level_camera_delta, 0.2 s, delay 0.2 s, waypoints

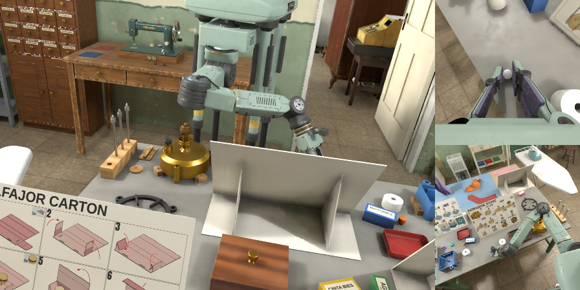R 417 656 1079, 47 74 -48, -71 0 -70, 18. Base. Camera 1485, 3 47 88, 100 -7 0

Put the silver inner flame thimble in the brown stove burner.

R480470500500511500491 B500500500
